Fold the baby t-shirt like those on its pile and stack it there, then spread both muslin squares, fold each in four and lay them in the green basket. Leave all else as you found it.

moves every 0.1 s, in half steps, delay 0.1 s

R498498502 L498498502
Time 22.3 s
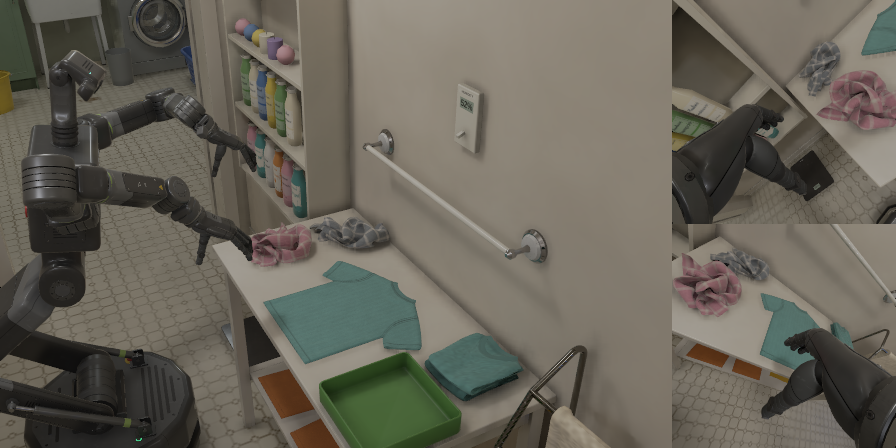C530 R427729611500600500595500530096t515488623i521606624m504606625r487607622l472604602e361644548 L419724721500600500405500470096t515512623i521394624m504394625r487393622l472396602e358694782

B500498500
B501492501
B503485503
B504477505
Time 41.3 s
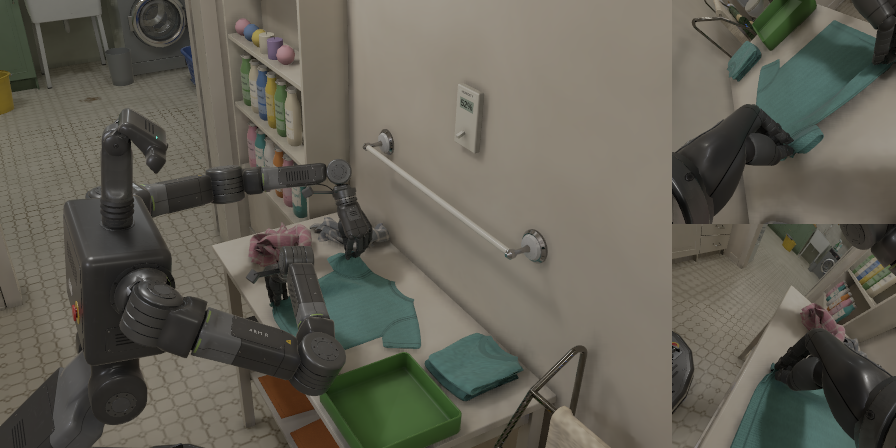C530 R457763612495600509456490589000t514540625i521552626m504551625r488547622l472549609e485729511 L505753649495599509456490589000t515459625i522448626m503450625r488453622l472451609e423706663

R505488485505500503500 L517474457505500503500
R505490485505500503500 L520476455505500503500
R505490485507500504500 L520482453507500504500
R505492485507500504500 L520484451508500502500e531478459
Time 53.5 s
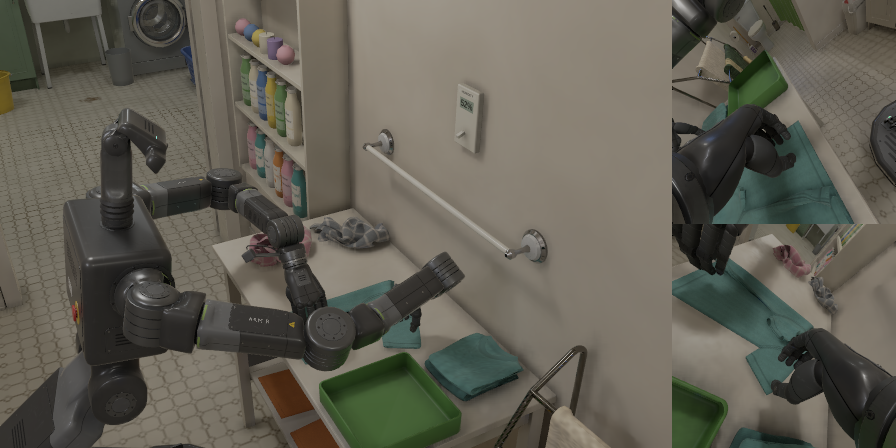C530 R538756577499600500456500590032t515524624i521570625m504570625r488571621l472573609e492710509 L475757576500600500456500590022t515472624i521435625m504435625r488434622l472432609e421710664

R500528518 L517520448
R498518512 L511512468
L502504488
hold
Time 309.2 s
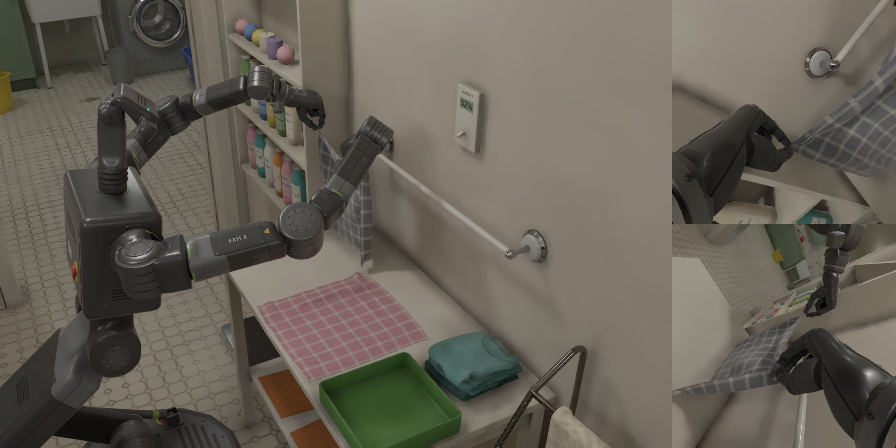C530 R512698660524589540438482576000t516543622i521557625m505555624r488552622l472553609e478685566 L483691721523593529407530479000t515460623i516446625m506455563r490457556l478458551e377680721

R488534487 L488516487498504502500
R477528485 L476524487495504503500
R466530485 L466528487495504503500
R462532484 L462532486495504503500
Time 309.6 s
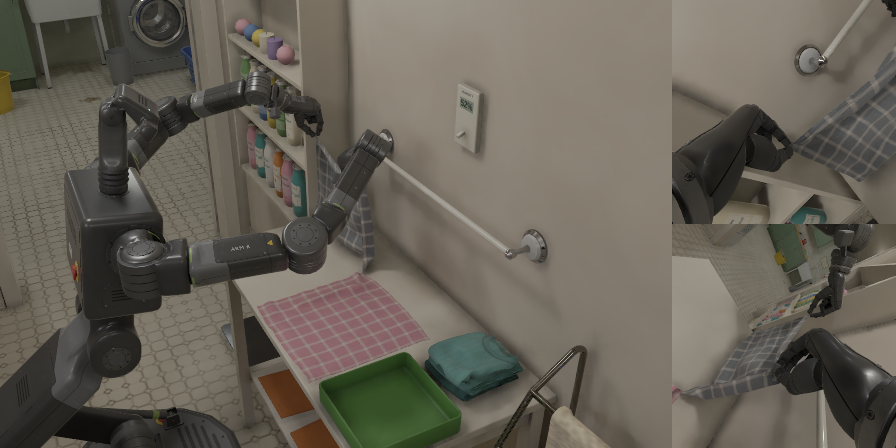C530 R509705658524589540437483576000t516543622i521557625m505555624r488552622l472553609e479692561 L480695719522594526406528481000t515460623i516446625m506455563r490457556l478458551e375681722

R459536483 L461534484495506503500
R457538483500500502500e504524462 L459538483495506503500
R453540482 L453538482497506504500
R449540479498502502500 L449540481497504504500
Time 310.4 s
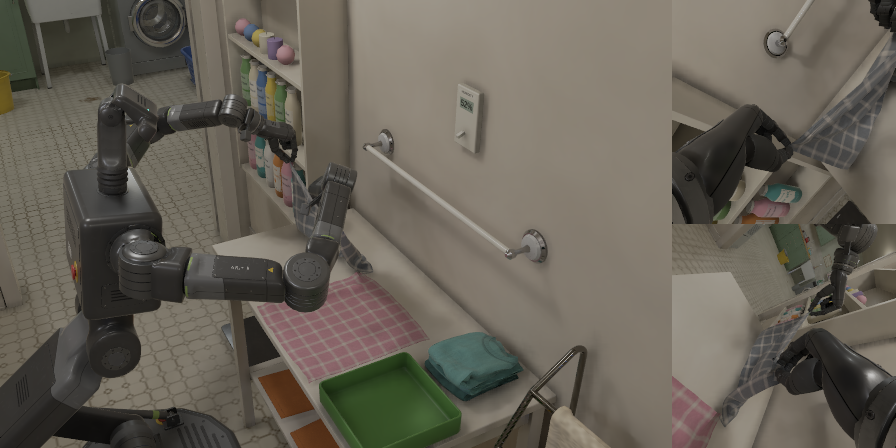C530 R488724651523590537439483577000t516543622i521557625m505555624r488552622l472553609e480705543 L459714711519596519403522487000t515460623i516446625m506455563r490457556l478458551e354690727

R442548476497502504500t500508497 L441548478495504503500
R445548478497502504500e494518468 L445550478495506505500
R451550482495502503500 L445550478495506505500
R456550485495502503500 L447550479497504504500
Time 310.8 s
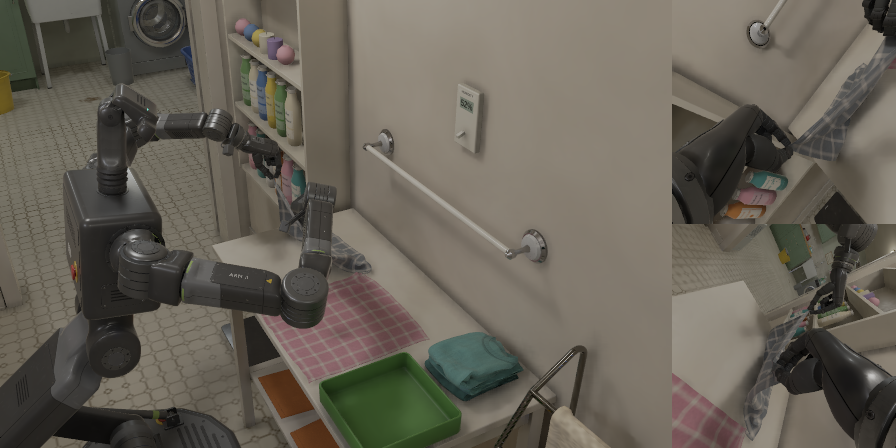C530 R478733647522591535440484579000t516543622i521557625m505555624r488552622l472553609e480708538 L449724708518597515403520490000t515460623i516446625m506455563r490457556l478458551e345693727

R460550488495504503500 L447552481497504504500
R464546488497504504500 L447550481495506503500
R468542487497504504500 L449548481495506503500
R468542487495504503500 L451550480495506505500
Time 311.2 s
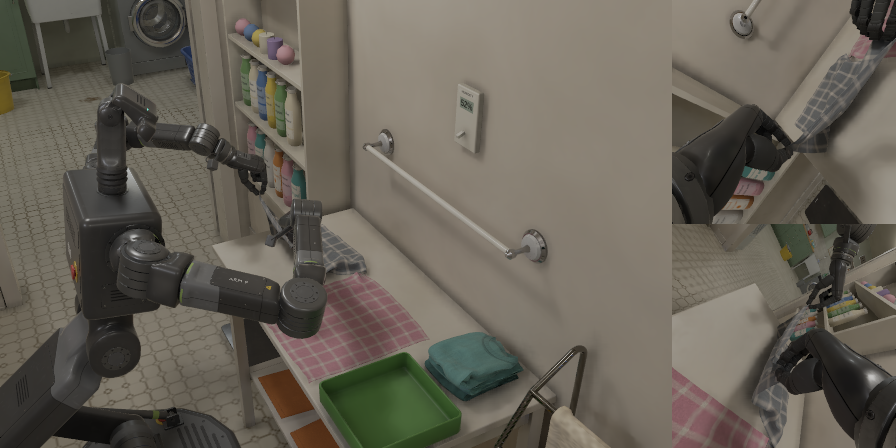C530 R469745644520593532443485581000t516543622i521557625m505555624r488552622l472553609e478713534 L437736703517598512402517493000t515460623i516446625m506455563r490457556l478458551e331695725

R468540487495504503500 L453550478495504505500
R468538485495504503500 L455548478495504503500
R471534484495504505500 L457546479497506504500
R471532484493506505500 L459546479497506504500
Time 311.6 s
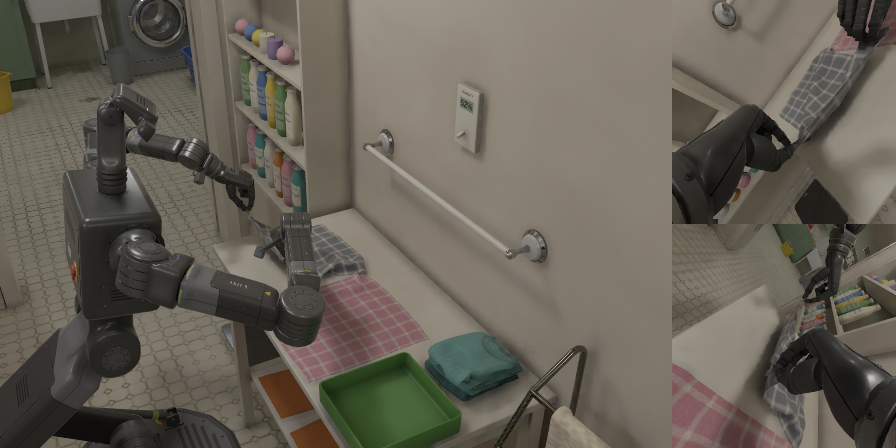C530 R463753642519594528446486583000t516543622i521557625m505555624r488552622l472553609e477717533 L427747699514599508401514496000t515460623i516446625m506455563r490457556l478458551e323695722

R470530486493506505500 L461544480495504503500
R470528486493506505500 L463542480495504505500
R470528486493506505500e498506498 L465540481495506505500
R473524484493506505500 L467538483495506503500
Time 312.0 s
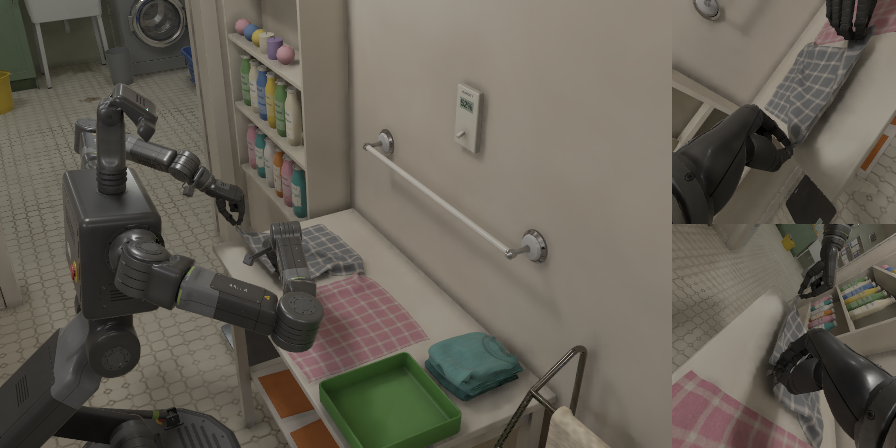C530 R457759639517596523450489586000t516543622i521557625m505555624r488552622l472553609e476719532 L421755696512599505401512498000t515460623i516446625m506455563r490457556l478458551e319695721

R474522486495506505500 L468536485495504503500
R474520486493506505500 L470534486497504504500
R476516487492506507500 L473532484497506504500
R478512487492506507500 L478526487497506504500
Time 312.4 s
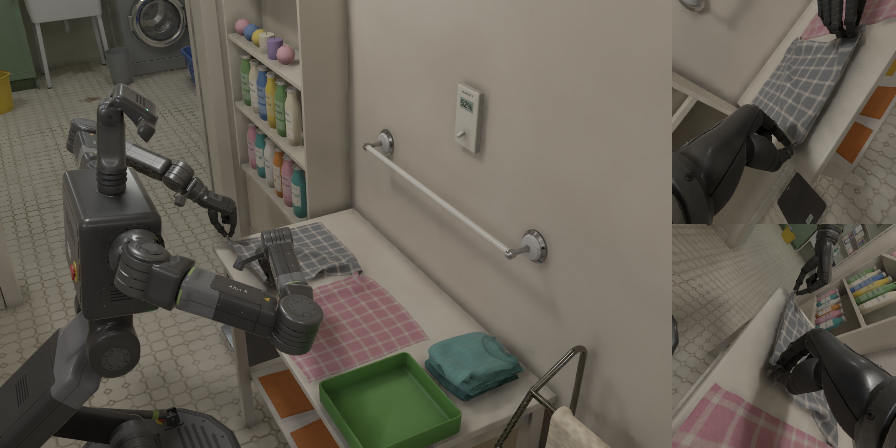C530 R451764636514598516454492589000t516543622i521557625m505555624r488552622l472553609e475721532 L414764692509600501400509502000t515460623i516446625m506455563r490457556l478458551e315694719

R487506493 L485514493
R495500497 L495504497
hold
hold
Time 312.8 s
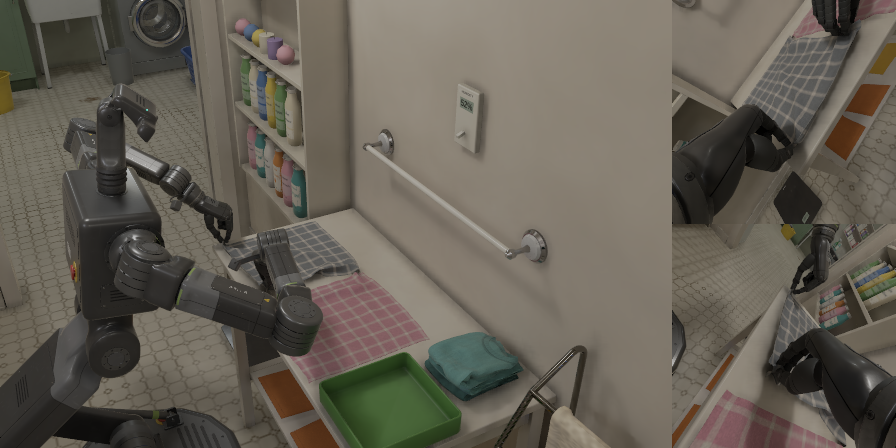C530 R450765635512598514456493590000t516543622i521557625m505555624r488552622l472553609e475722532 L412766692508600500400508504000t515460623i516446625m506455563r490457556l478458551e314694719

hold
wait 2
R500500498 L500498498
hold
R500500498 L500498498
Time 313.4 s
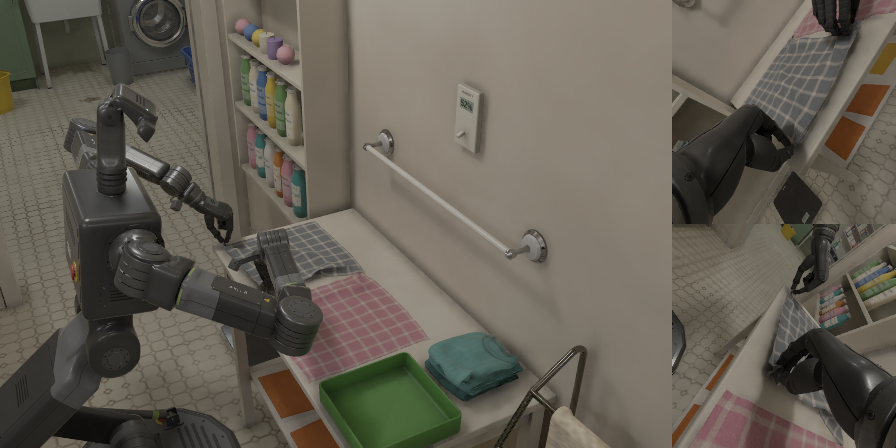C530 R450765635512598514456493589000t516543622i521557625m505555624r488552622l472553609e475722532 L412766692508600500400508504000t515460623i516446625m506455563r490457556l478458551e314694719

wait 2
R493500494500502502500
R488500491498504502500 L498500498
R484502490498504502500 L496502497
R483502492498502502500 L496502497
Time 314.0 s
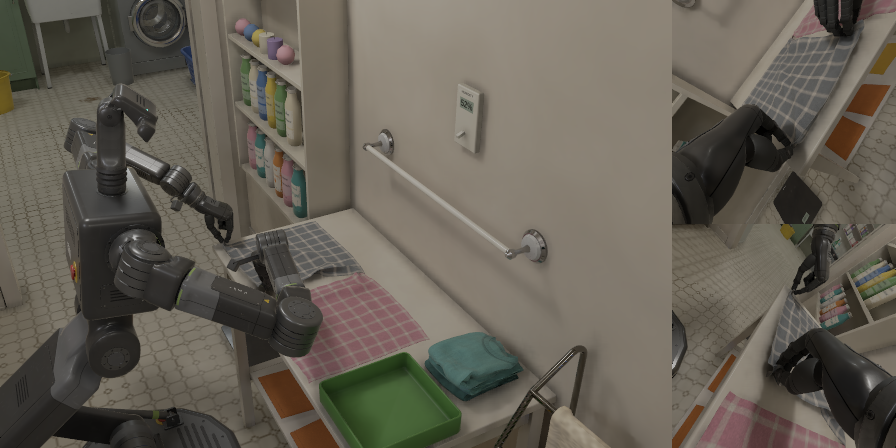C530 R449766635512598513457493590000t516543622i521557625m505555624r488552622l472553609e475722532 L412766692508600500400508504000t515460623i516446625m506455563r490457556l478458551e314694719

R483502492497502504500 L496500497
R486502491 L496500497
R488504491500502502500 L498502498
R493506494 L498504498
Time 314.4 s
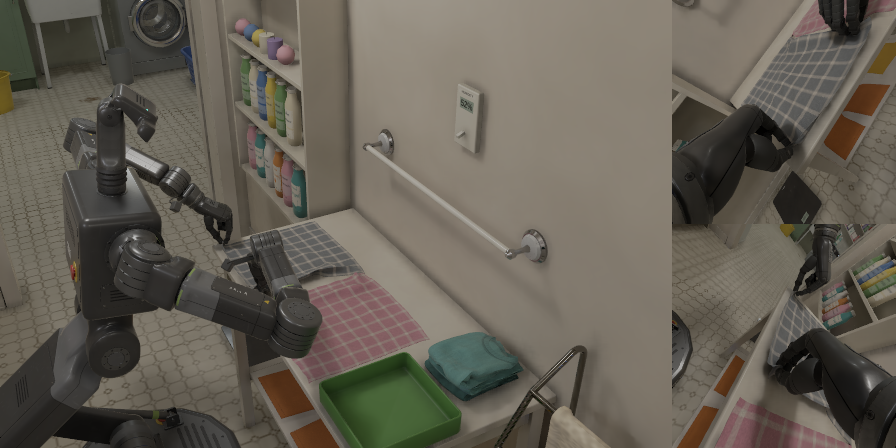C530 R445767633510599511459494591000t516543622i521557625m505555624r488552622l472553609e474723532 L411767691508600500400508504000t515460623i516446625m506455563r490457556l478458551e314694719

R495508497 L498506498
R496508497m500498499 L498506498
R499504496t500504499i500494499m500499500r500501500l500502500
R502500492t499497501i500499500m500502501r500505500l500505500
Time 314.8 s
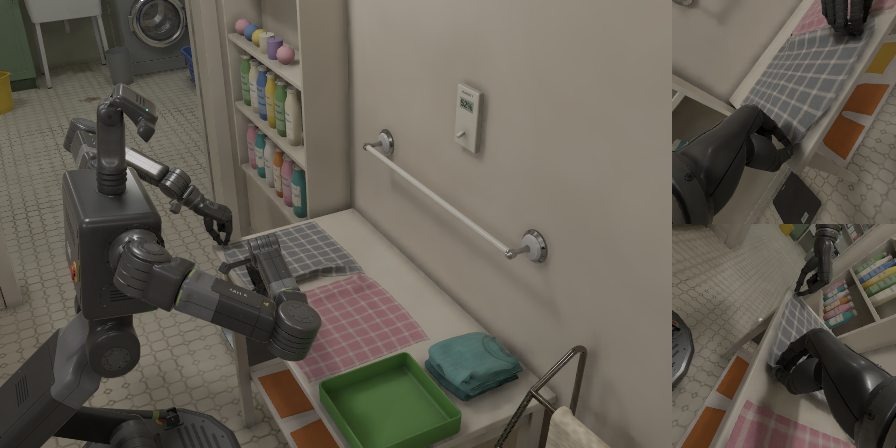C530 R444768633510599511459494591000t516543622i521557625m505555624r488552622l472553609e474724532 L411768691509600500400509504000t515460623i516446625m506455563r490457556l478458551e314694719

R502498492t499492502i500502500m500504501r500507500l500506500
R502498492t499492502i500503500r500506500l500506500 L498500500500500500500
R501498494t499492501i500505500m499505500r500506500l500506500
R502498492t500496500i500502500m500502500r500503500l501504500
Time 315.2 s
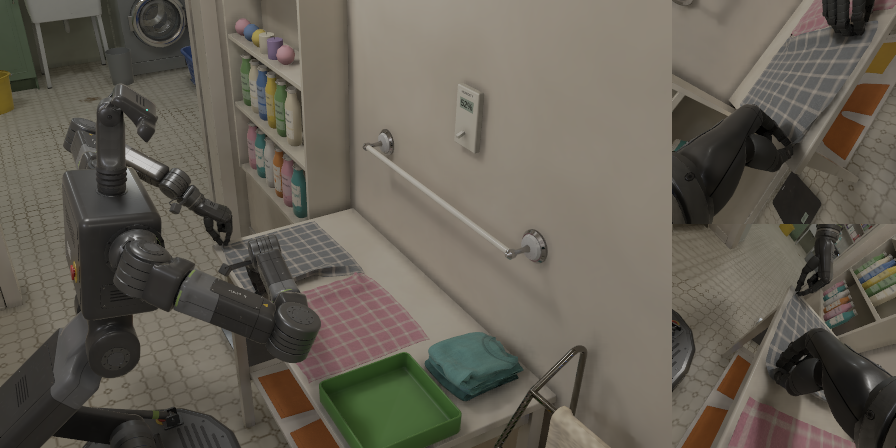C530 R444769632510599511459494591007t515536624i521558625m504558625r488558622l472560609e474724531 L411768691509600500400509504000t515460623i516446625m506455563r490457556l478458551e314694719

R502500492t500493500i500505500m500505500r500505500l501505500 Lt503479491i504521490m500500502r499501502l500501501
R504500493t500496500i500502500m500502500r500502500l500502500 L496500499t501493498i501507497m500502506r500501503l500501503
R503500495t500492500i500505500m500505500r500505500l500505500 Lt500503501i500497501m500503508r500502508l501503506
R503498495i500503500m500503500r500503500l500503500 Lt500506501i499494501m500501508r500501505l501502507
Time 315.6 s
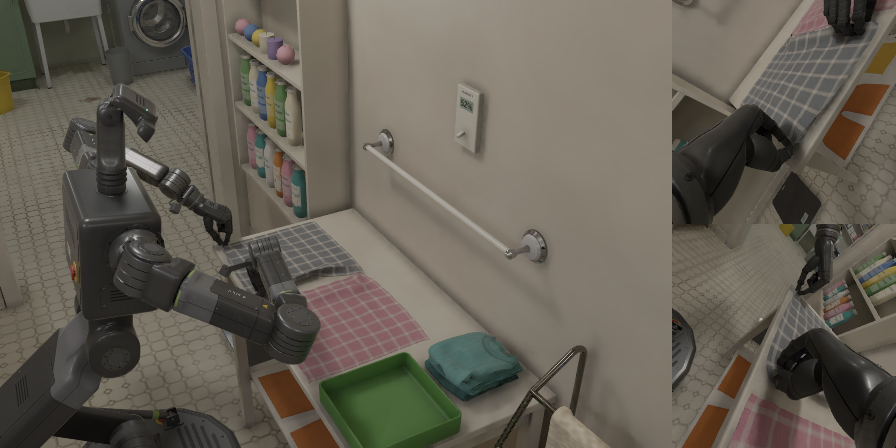C530 R445769630510599511459494591017t515531624i521563625m504563625r488563622l473565609e474724529 L411768691509600500400509504000t515460623i516446625m506455565r490458558l478459552e314694719

R504500493t501490500i500505500m500505500r500505500l500505500 L498500498t500507501i499493501
R504500493m500503500r500503500l500503500 L498498498t500505500i499496500m500499503r500500502
R502500492t501491500i500505500m500505500r500505500l500505500 L496498497t500504500i500497500r500500502
R502500492 Li500498500r500500502
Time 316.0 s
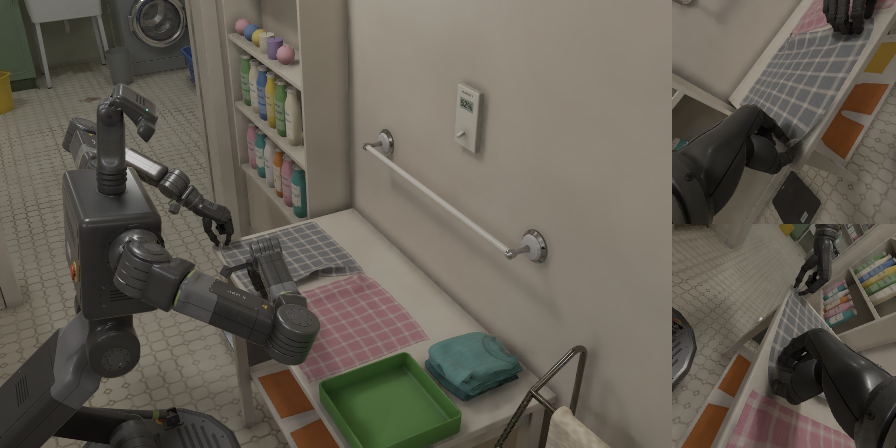C530 R445768629510599511459494591030t515523624i521568625m504568625r488568622l472570609e474724528 L410768691509600500400509504004t515467624i516440625m507456573r490459563l479461559e313694718

Lt500503500i499496500r500500502
Rt500497501 Lt500503500i499497500
Rt500502501i500498500m500499500r500496500l500496500
R500498498t500508499i500496499m500498499r500494500l500494500 L500496498t500503501i500498500
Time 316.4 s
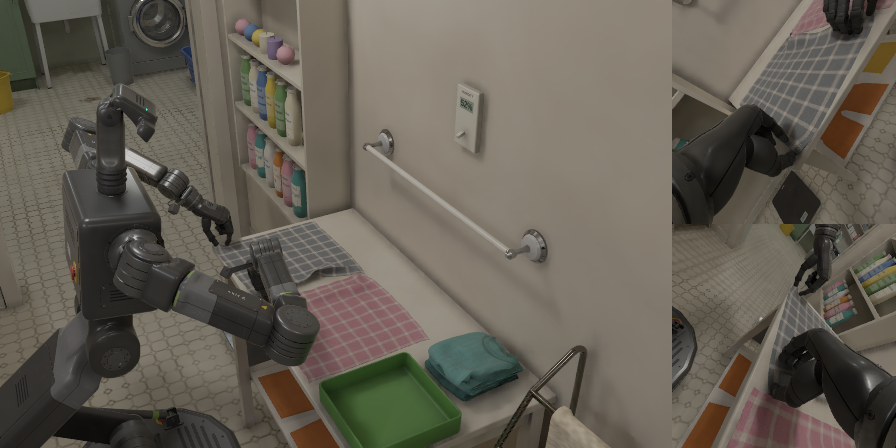C530 R445768629510599511459494591038t515519624i521571625m504571625r487572622l473573609e474724527 L410768691509600500400509504009t515470624i515436625m507456574r490459566l479461559e313694718

R500490498500500500500t501512498i500494499m500497499 L500488498t500503501
R500480498r500497500 L498478498t500503500i500498500
R500474498t500503500i500499500m500499500r500501500l500501500 L498474498t500501500
R498472498t499495502i500504501m500502501r500504500l500504500 L498472498t500501500i500498500
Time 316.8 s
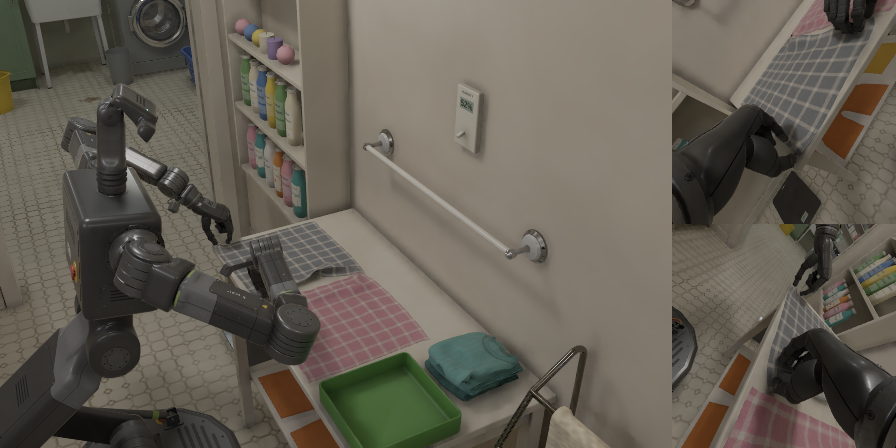C530 R446767629510599511459494591023t516529622i521565624m504569624r488566622l472568609e474723527 L410766691509600500400509504012t515473625i515435625m507456574r490459566l479461559e312693718

R498472498t499492502i500507501m500504501r500507500l500507500 L500474498
R500474498 L500476498e493502496
R500484500 L500484498e493504496
hold
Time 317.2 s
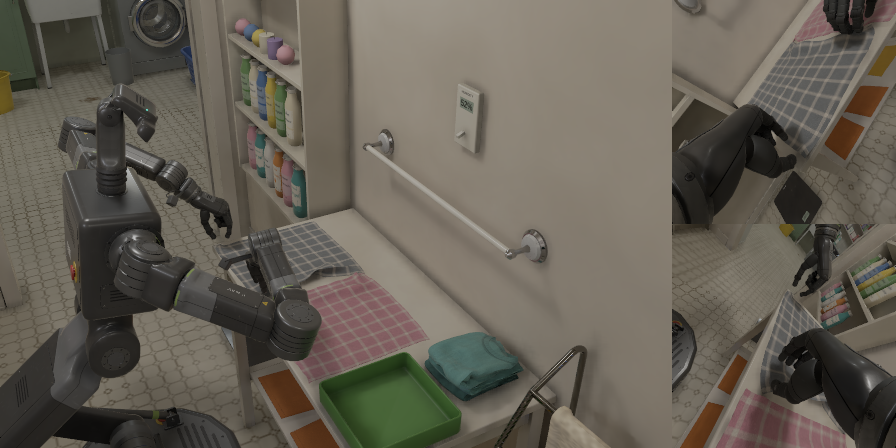C530 R445761629510599511459494591034t515523624i521571625m504572625r487572622l472574609e475720528 L410761691509600500400509504014t515474625i515433625m507456574r490459566l479461559e310692717

Rt500499500
R500498498
hold
Lt500501500i500498500m500500501
Lt500509501i500489502m499501510r500500503l500500501
Lt500522502i502477502m498489533r499499525l501502514
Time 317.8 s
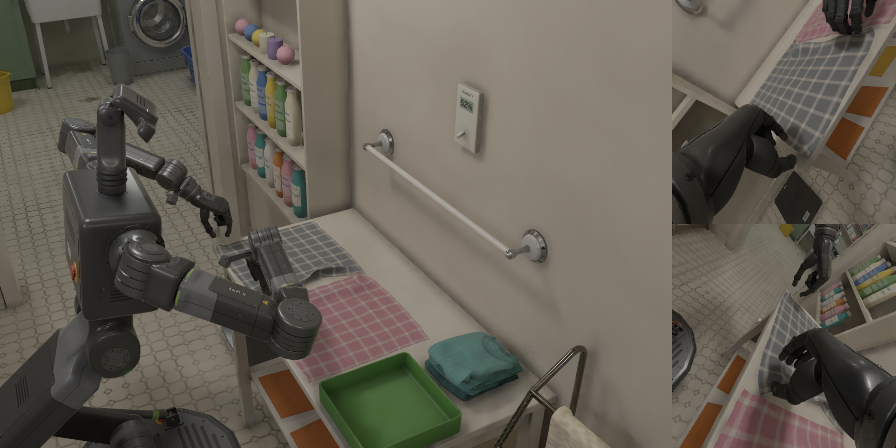C530 R445761629510599511459494591036t515522624i521572625m504572625r487573622l472575609e475720528 L410761691509600500400509504016t515475625i515432625m507456575r490460566l479461559e310693717

Lt501530500i501470500m497459547r497474550l499490538
Lt501528497i502474497m498445538r496441549l493458546
Li505485497m500457515r499442527l492438527
Lm501477501r500461504l495451504
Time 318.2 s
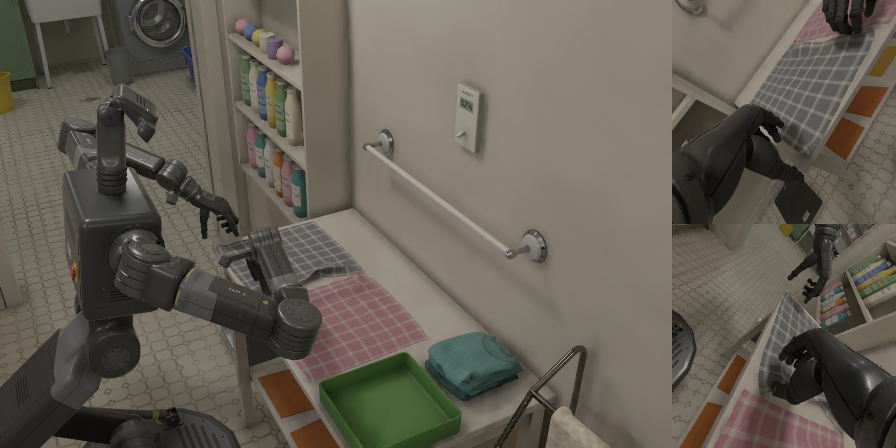C530 R446761629510599511459494591036t515521624i521572625m504572625r487573622l472575609e475720528 L410761691509600500400509504088t515507625i517398625m503411626r487419623l475436608e310693717

Lt500503499m500488499r501484498l500476494
Ll500491496
Li500499500m500496500l500495497
hold
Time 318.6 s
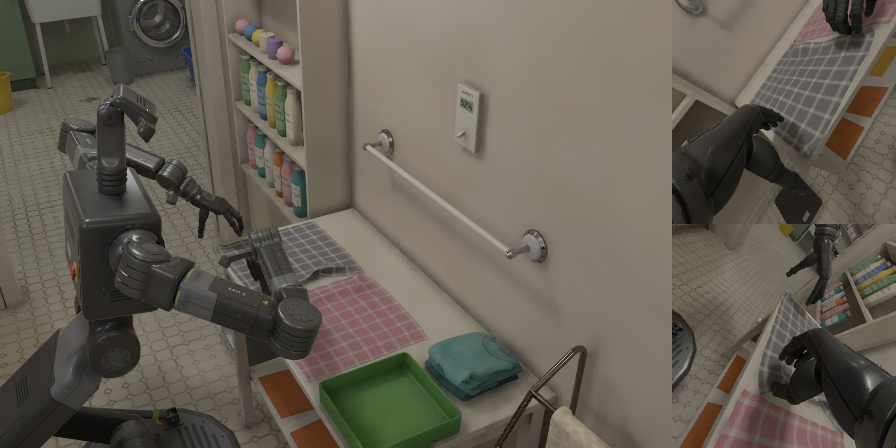C530 R446761629510599511459494591036t515521624i521572625m504572625r487573622l472575609e475720528 L410761691509600500400509504096t515512623i521395624m504395625r488394622l472398604e310693717

hold
R520488502500514502500m500499500r500499500l500499500 L516494501500498502500t500496501i500503501m500503500r500503500l499500500
R540478506499528504500t500501500 L532492503497498504500t500491502m500501500r500506500l499501501
R549474508499534506500i500499500 L541492498497498505500t500481504i499507502m500504501
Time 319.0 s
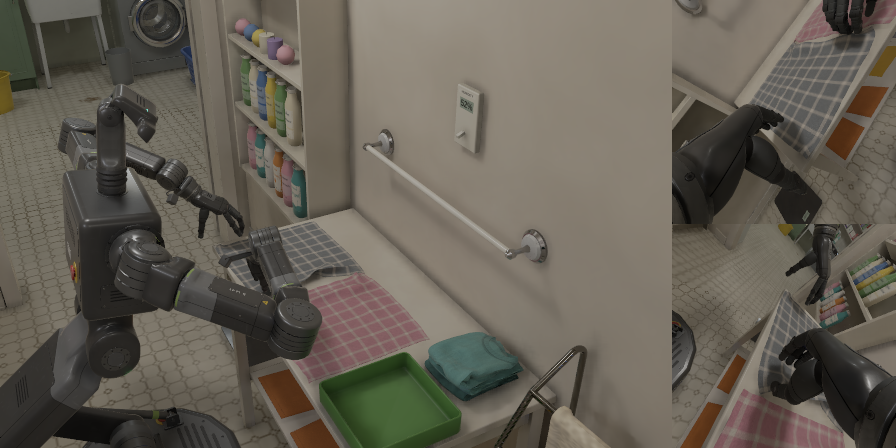C530 R448759629510599510465494594036t515522624i521572625m504572625r487573622l472574609e475719528 L412760692508600500400508503096t515510624i521397625m504395625r488396622l473400605e313694718

R549474510499534506500i501500500r500499500l500499500 L540492496497496505500t500494500i500503500m500504500r500502500l500504502
R549476510499534506500t500505500i500497500m500499500e505484507 L539492490497496504500i500507499m500509499r500504500l500504502
R549478512499534506500t500501500i500498500r500499500l500499500 L537492487499498504500t499501498i500505498m500511499r500507500l500505502
R548482514499536506500t500503500i500498500m500499500r500499500l500499500 L537492481499498504500t500498499i500505498m500511500r500511500l500504502
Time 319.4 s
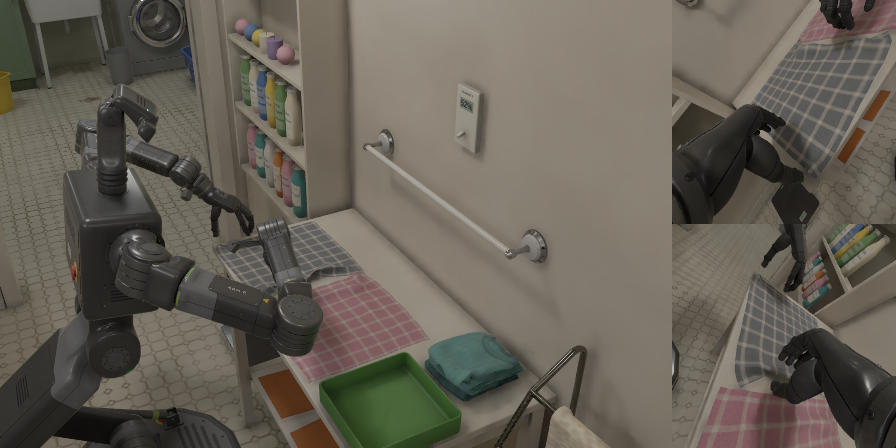C530 R457755631508599507486494599033t515523624i521571625m504571625r488572622l472574609e476718529 L419759691505600497400505501082t515500625i521404627m504401625r488400622l472403606e321696722

R548486514497534505500t500499500r500499500l500498500 L533494478497496505500t500495500i500506499r500510500l500505502
R548488516497534504500m500499500r500499500l500499500 L532494476t500494500i500506500m500505500r500504500l500507502
R547490518499534504500t500500499m499500500r500499500l500499500 L528494473497496504500t500494500i500506500m500505500r500504500l501507501
R547494520499534504500t500501500m500499500 L525494466498492502500t500495500i500506500m500505500r500504500l500505500
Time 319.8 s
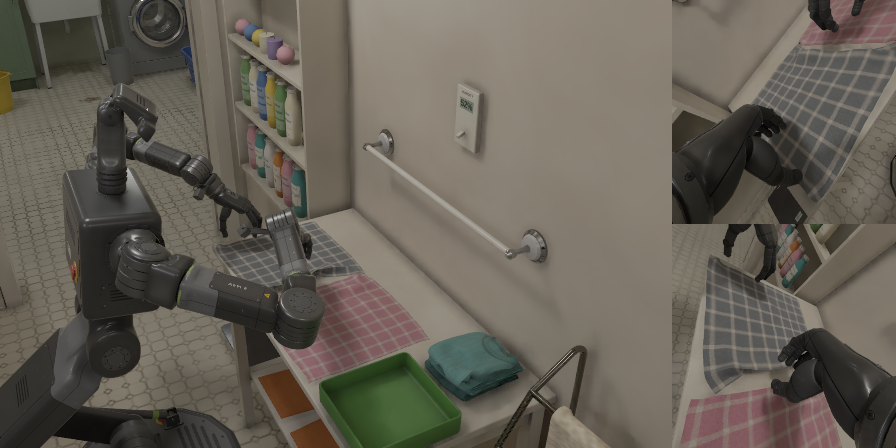C530 R467752635505600503512496599031t515524624i521569625m504570625r488570622l472572609e477716532 L426759687501600496400501499068t515496624i521413625m504412625r488412622l472410609e332699725

R550496523500534502500t500499500m501500500r500499500 L525494460496486501500t500495500i500506500m500505500r500504500l500504500e556504507
R552498525500532502500t500504500i500498500m500499500 L526494452496484499500t500495500i500505500m500505500r500505500l500504500e560510506
R554498525500532502500t500501500i500499500m500499500r500499500l500499500 L529494449496484499500t500495500i500505500m500505500r500505500l500505500e569514504
R556498524500534502500t500503500i500498500 L531496441496484499500t500495500i500505500m500505500r500505500l500505500
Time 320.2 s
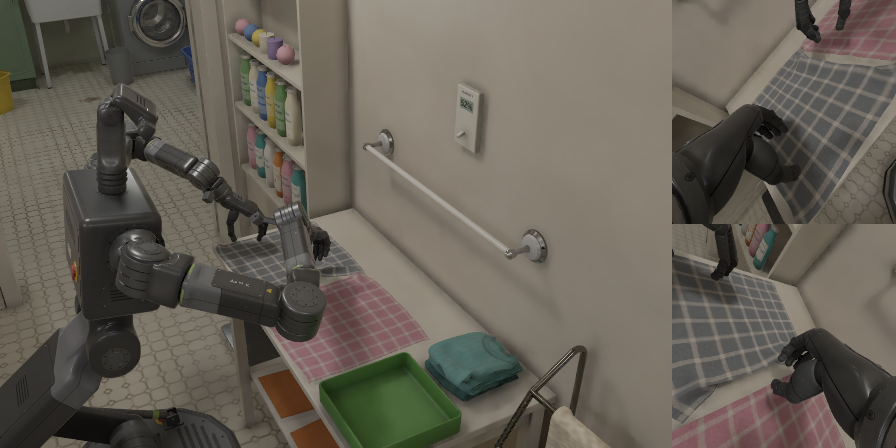C530 R478752640503600502535497594029t515525624i521569625m504570625r488569622l472572609e478716538 L432758680501600493400500490055t515489624i521420625m504418625r488416622l472417609e343701726

R554498524500532502500t500499500i500499500m500499500 L533494439496484499500t500496500i500505500m500505500r500505500l500505500
R552496523500532502500 L533494437495484497500t500496500i500504500m500505500r500505500l500504500
R548496522500532502500t500499500r500499500l500499500e501490537 L531496437495484497500t500494500i500504500m500505500r500505500l500505500
R543498519500534500500m500499500 L529498437496484499500t500496500i500504500m500505500r500506500l500505500
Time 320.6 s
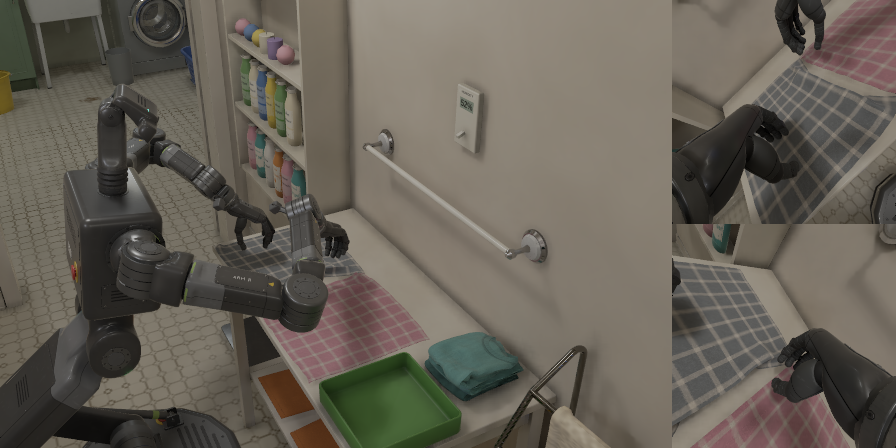C530 R489752645501600501556499583027t515526624i521567625m504568625r488569622l472571609e478716546 L439757668503599490402500479044t515484624i521426625m504425625r488423622l472424609e359705726

R537498518500532500500m500501500 L529498441496484499500t500496500i500504500m500505500r500506500
R532502515500530500500t500504500i500498500m500499500 L524500442496482499500t500496500
R528502514500526500500t500501500i500499500 L520500443498480500500t500496500i500502500l500501500e583520466
R522506513500524500500t500503500i500498500 L516502442498480500500t500498500i501500500e580518461
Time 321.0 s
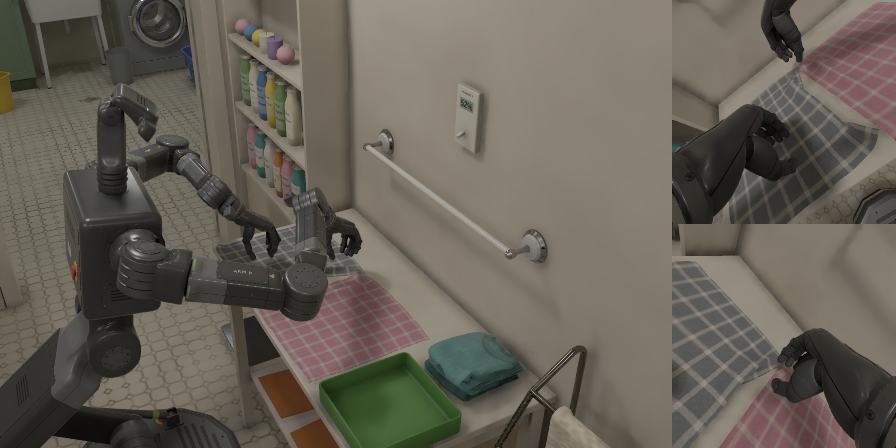C530 R497752649500600500574500568026t515527624i521567625m504568625r488568622l472570609e478715553 L445757655505599487406500467033t515479624i521431625m504431625r488430622l472428609e377710721

R520508514500524500500t500499500i500501500 L514504442498482498500t500495499i500503500m500502500r500501500l500501500e574522456
R518512514500524498500 L508508440498482498500t500499500i500501500m500501500e571526451
R513516515500524498500i500501500m500499500r500499500l500499500 L506510440498482498500t500497500r500501500l500501500
R509518514500524500500 L504512440498480500500t500493499i500503499m500502499
